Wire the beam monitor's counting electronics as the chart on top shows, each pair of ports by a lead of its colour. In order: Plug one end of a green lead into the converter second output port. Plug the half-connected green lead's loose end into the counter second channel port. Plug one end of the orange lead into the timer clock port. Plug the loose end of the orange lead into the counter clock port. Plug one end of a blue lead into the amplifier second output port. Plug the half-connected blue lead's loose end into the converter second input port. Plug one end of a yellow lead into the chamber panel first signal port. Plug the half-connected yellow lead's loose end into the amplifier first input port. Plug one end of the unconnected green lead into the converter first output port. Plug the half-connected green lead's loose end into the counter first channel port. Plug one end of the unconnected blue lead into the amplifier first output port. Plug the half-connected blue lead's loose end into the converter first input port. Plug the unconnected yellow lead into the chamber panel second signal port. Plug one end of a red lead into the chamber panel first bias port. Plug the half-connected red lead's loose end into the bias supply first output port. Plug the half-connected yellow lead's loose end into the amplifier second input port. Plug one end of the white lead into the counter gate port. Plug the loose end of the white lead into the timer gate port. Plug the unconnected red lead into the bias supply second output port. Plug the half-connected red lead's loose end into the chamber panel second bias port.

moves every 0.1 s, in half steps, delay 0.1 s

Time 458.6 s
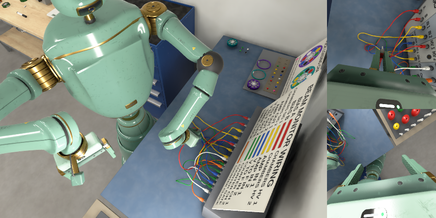C555 R433647303500600500418500443110e360599306 L515710361550575543565500424011e526634387

L521494483500538500500
L521494483500538500500e519514520
L522496486500538500500
L522498486500538500500
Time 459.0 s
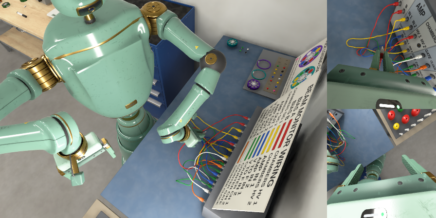C555 R433647303500600500418500443110e360599306 L520709358561575527541500409011e530636391

L521498483500538500500
L519498483500538500500
L521498483500538500500
L521498483500538500500
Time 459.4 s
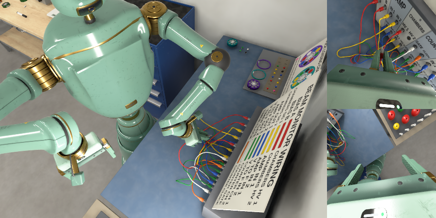C555 R433647303500600500418500443110e360599306 L525708354566575509513500401011e535639397

L520498485500538500500
L519498483500540500500
L519500483500538500500
L522500482500538500500
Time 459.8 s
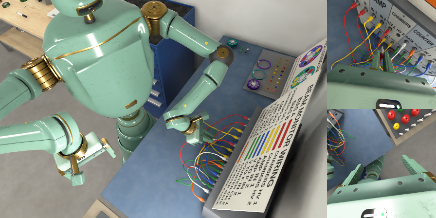C555 R433647303500600500418500443110e360599306 L529708351566575492488501401011e539641403

L522500482498538499500
L524504482498540499500
L525510481500538500500
L528520478500532500500
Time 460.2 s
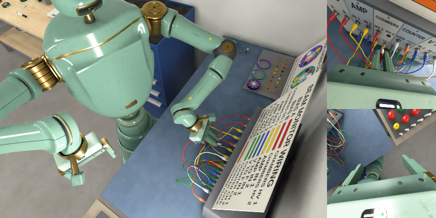C555 R433647303500600500418500443110e360599306 L535709346561574472457501410011e545641413

L530528479500524500500
L522524486499514502500
L510512493
L503504499
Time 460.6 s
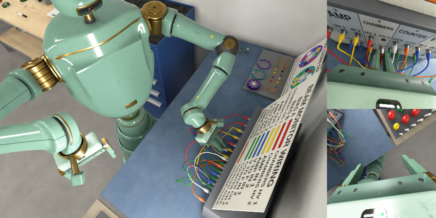C555 R433647303500600500418500443110e360599306 L540714342555574463444500417011e546642416

hold
hold
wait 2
L511498494
L524496487500498500500
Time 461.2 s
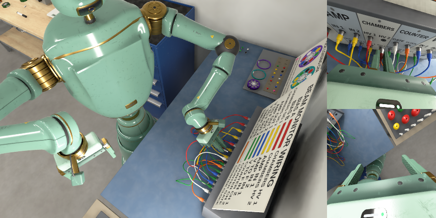C555 R433647303500600500418500443110e360599306 L540714342555575463444500417011e546642416

L521496488
L515498492
L512498493
L514498493501500498500
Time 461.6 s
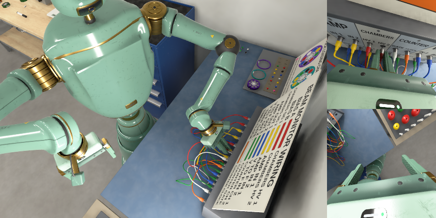C555 R433647303500600500418500443110e360599306 L545714339555575463445500416011e546641415

L515498492
L518498491
L518500491
L515500492
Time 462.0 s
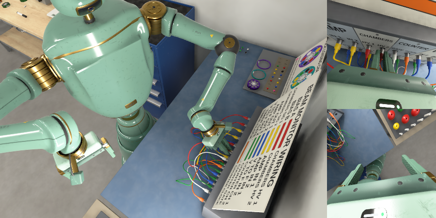C555 R433647304500600500418500443110e360599306 L546714338555575464445500417011e546641415

hold
hold
hold
L506498496
L503498499497500496517
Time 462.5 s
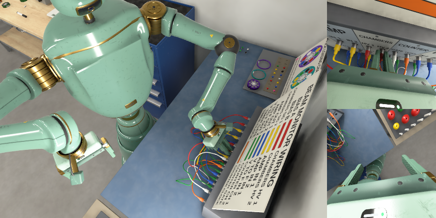C555 R432647304500600500418500443110e360599306 L546714338555575464445501417011e546641415

L500498500
hold
L497500501500500500500
L496496503
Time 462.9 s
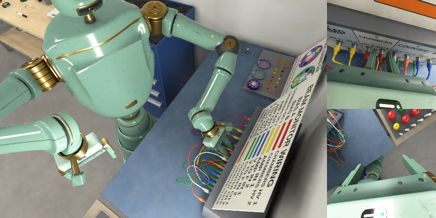C555 R433647303500600500418500443110e360599306 L546713338556574464445500416028e546641415

L487482509
L474466519
L458456529
L447454537500498500532
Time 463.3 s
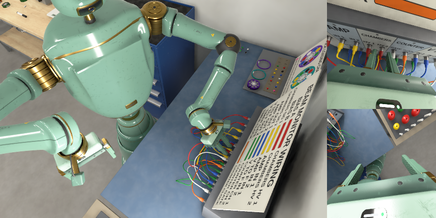C555 R433647303500600500418500443110e360599306 L542709341556575463445500417028e547639417

L440462543
L435472545
L438478544
L448484535
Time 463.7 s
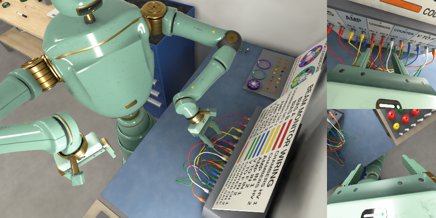C555 R433647303500600500418500443110e360599306 L529701350556574463445500416060e547638417

L467490522
L484496510
hold
L499500502
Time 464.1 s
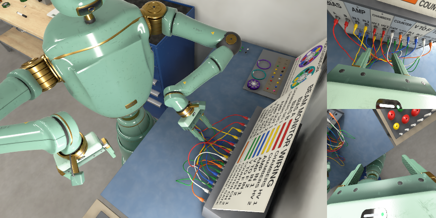C555 R433647303500600500418500443110e360599306 L523699354556574464445500416060e547638415

L499500502499500502500
hold
hold
hold
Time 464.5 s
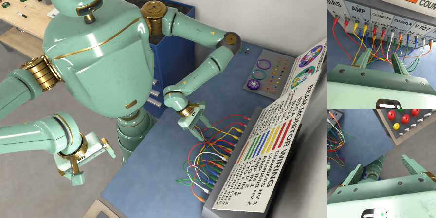C555 R433647303500600500418500443110e360599306 L523699354556575463445500416060e547638416

hold
hold
hold
hold
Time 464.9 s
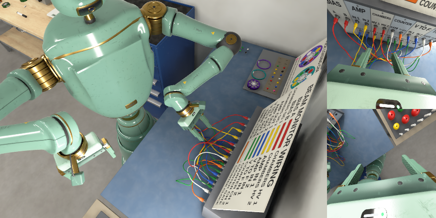C555 R433647303500600500418500443110e360599306 L523699354555575463445500416060e547638416

hold
hold
hold
hold
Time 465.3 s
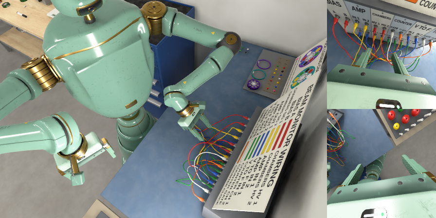C555 R433647303500600500418500443110e360599306 L523699354555575463445500416060e547638416

done
